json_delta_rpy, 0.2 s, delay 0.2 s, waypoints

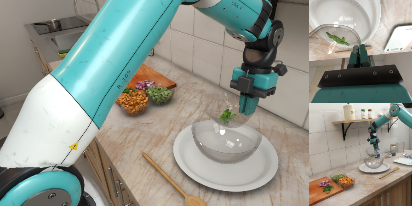R 734 -55 202, -15 -7 -99, 13 -99 5, 5. Camera 274 -368 553, 42 74 -53, 85 -53 -6

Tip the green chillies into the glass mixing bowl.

{"arm": {"position": {"x": 7.8, "y": -9.8, "z": -1.1}, "rotation": {"roll": -0.3, "pitch": -0.6, "yaw": 0.0}, "grip": 0.00}}
